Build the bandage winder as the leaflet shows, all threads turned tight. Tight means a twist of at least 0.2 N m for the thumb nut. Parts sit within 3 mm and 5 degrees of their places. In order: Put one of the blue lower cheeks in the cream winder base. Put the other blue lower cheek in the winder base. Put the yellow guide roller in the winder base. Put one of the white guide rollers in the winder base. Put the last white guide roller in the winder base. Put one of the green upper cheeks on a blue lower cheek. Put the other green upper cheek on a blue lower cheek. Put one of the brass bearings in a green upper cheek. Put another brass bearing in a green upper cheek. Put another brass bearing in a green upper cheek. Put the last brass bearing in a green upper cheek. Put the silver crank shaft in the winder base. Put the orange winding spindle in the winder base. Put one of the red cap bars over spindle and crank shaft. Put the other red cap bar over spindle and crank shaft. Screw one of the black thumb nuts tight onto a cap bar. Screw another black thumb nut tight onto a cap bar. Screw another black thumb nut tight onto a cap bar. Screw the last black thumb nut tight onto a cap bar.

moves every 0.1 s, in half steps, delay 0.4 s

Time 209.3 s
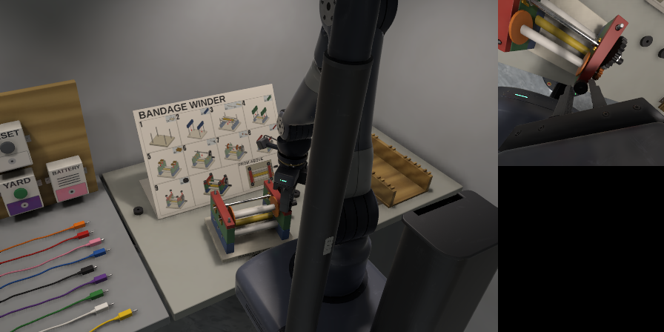C536 R531681462500600500514500599031e544548424

R502500501502380501500
R500500500500380500500
R500500500500398500490
R500500500500480500500
R503500499500570500500
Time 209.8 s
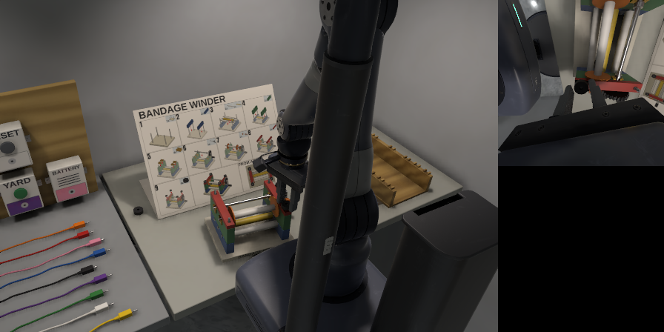C536 R531681462500600501424500565031e544548424

R503500499500612500500
R503500499500620500494
R503500499500618500500
R503500499500620500500
R502500501500618500500
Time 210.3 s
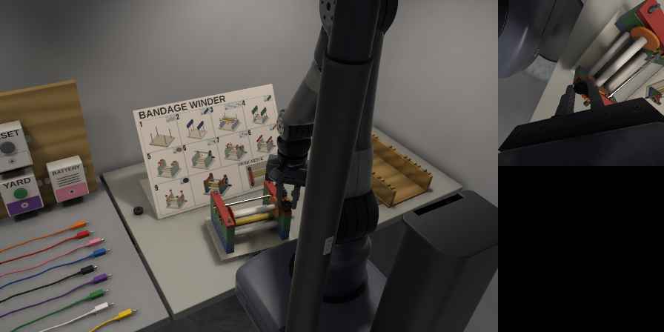C536 R531681462500600501409500541026e544548425

R502500501500620500500
R502500501500618500500
R502500501500620500500
R502500501500620500500
R502500501500618500500
